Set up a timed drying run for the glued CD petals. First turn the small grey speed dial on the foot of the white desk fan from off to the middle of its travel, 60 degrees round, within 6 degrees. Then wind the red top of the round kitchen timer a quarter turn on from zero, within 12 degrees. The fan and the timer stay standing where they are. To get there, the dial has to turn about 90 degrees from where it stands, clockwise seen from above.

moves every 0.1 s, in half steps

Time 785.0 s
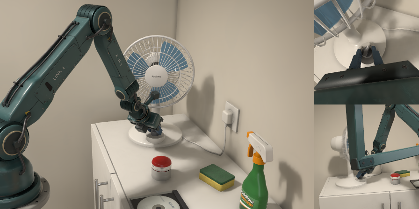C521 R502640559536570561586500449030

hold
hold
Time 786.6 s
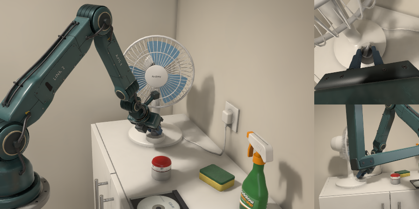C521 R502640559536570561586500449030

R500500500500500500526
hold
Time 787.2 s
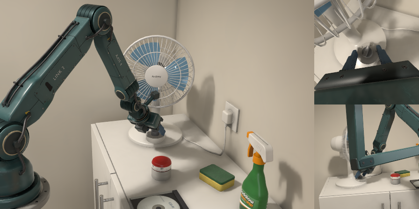C521 R502640559536570561586500449056

R498498496
R496492486
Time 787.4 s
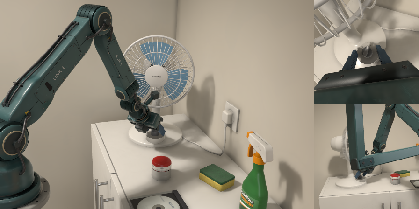C521 R502640559536570561586500449056

R491482473496500502500
R490472451485500509500
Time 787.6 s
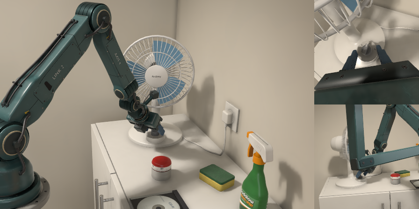C521 R501639557536571561586500449056

R492468435476500514508
R499470420471500518500
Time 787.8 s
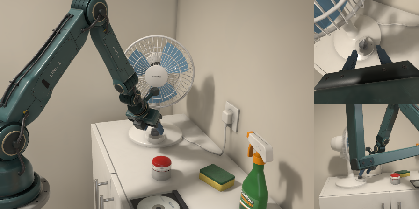C521 R500635550532577555586500449056

R504476408469502519518
R510478401467502520500
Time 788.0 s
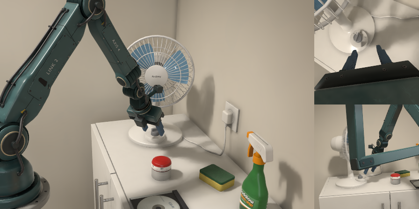C521 R501632541527585546586500449062

R514482399467500520523
R517488398467500520500
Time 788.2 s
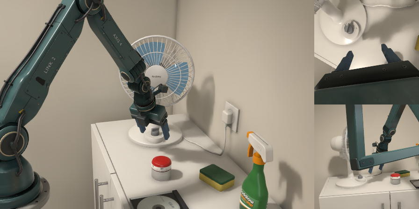C521 R502630530521591535586500449085

R517494401469500519500
R519500402467502520500
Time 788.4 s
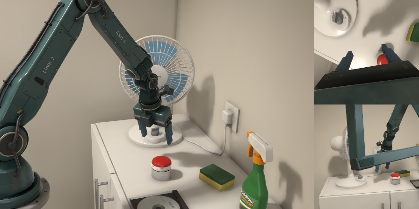C521 R504630520514596525586500449085

R517506414468502518500
R512510430472500516500
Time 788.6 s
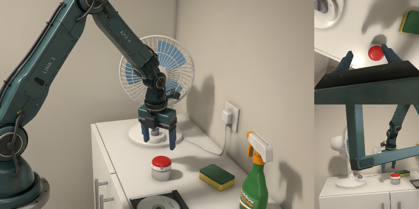C521 R506630510508599513586500448085

R509510446476500514500
R506508467483500509500
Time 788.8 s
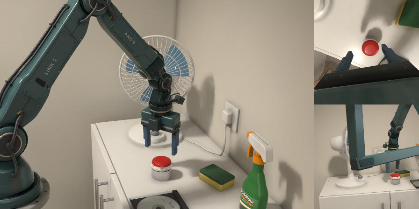C521 R506631504503600505586500448085

R504506482491500505500
R501504493495500503500
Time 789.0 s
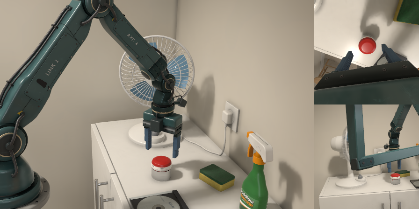C521 R507632502500600501586500448085

hold
hold
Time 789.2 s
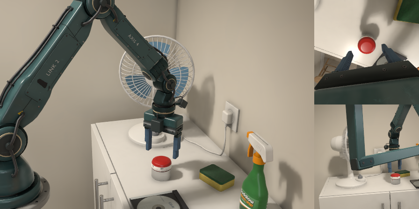C521 R507632502500600500586500448085

hold
hold
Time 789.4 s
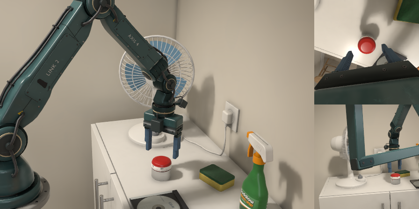C521 R507632502500600500586500448085

hold
hold
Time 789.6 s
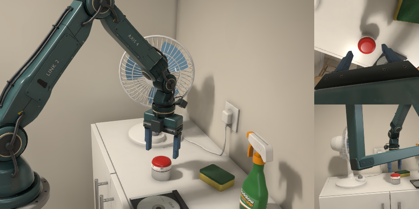C521 R507632502500600500586500448085

hold
hold
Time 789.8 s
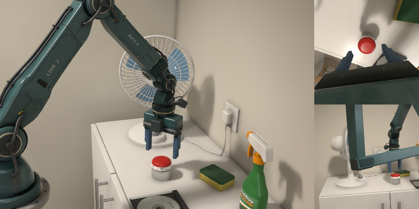C521 R507632502500600500586500448085

hold
hold
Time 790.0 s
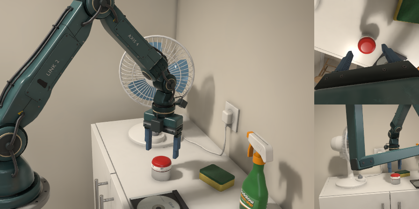C521 R507632502500600500586500448085

hold
hold
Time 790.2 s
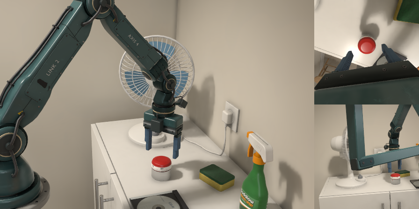C521 R507632502500600500586500448085

hold
hold
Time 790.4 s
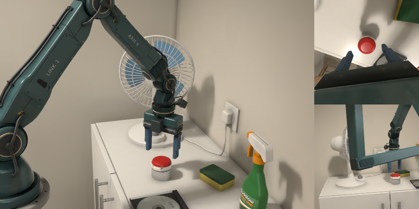C521 R507632502500600500586500448085

hold
hold
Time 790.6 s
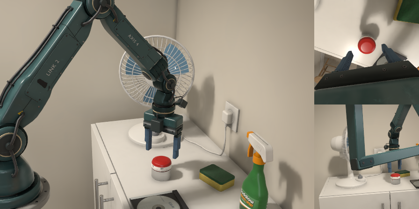C521 R507632502500600500586500448085

hold
hold
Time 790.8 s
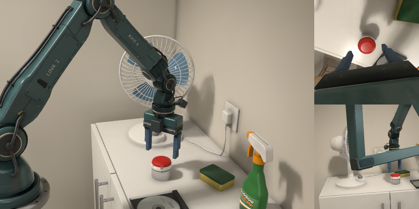C521 R507632502500600500586500448085

hold
hold
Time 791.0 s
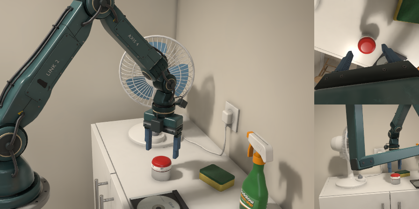C521 R507632502500600500586500448085

hold
hold
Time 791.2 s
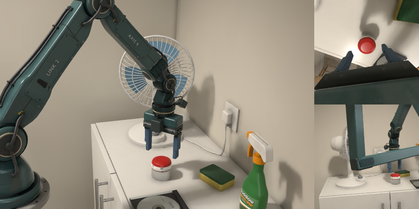C521 R507632502500600500586500448085

hold
R500508500
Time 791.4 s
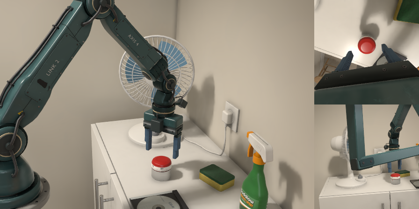C521 R507632502500600500586500448085

R500518500
R498528499
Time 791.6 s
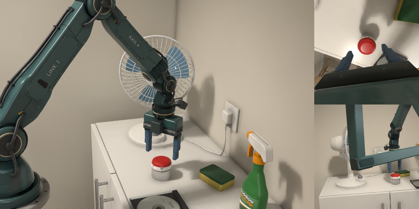C521 R507634502500600500586500448085

R500534500
R500536500
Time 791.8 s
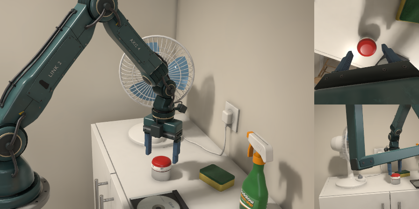C521 R507637502500600500586500448085

R500530500
R500522500
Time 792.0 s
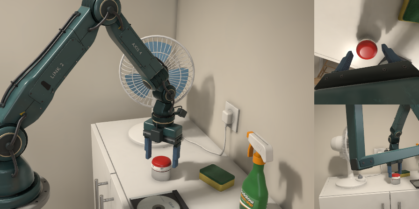C521 R507641502500600500586500448085

R500512500
R500506500
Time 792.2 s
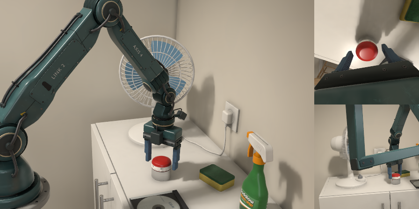C521 R507642502500600500586500448085

hold
hold
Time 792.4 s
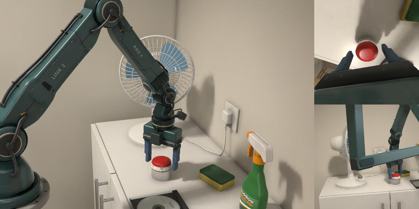C521 R507642502500600500586500448085

R500500500500500500463
hold
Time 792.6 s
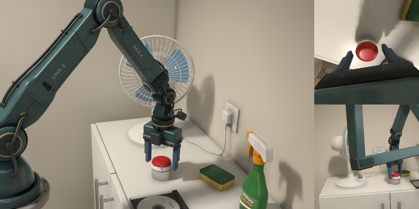C521 R507642502500600500586500448085

hold
hold
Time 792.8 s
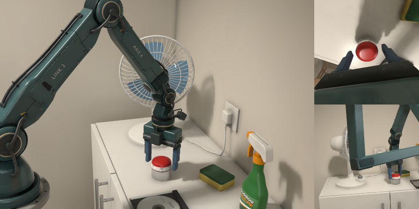C521 R507642502500600500586500448085

hold
hold
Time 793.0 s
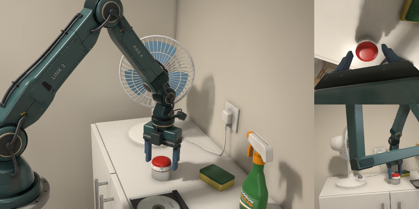C521 R507642502500600500586500448075

hold
hold
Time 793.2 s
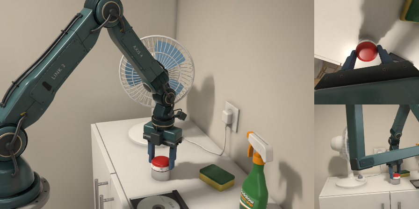C521 R507642502500600500586500448061

hold
hold
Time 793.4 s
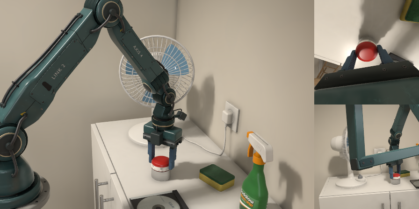C521 R507642502500600500586500448061

hold
hold
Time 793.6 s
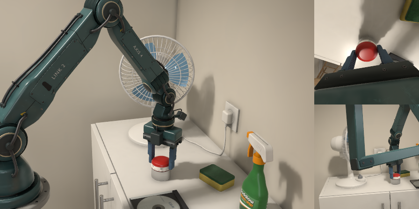C521 R507642502500600500586500448061

hold
hold
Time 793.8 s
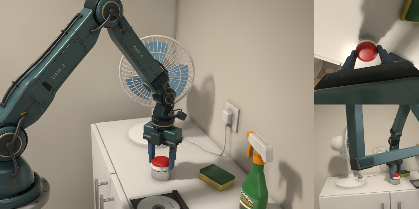C521 R507642502500600500586500448061

hold
hold
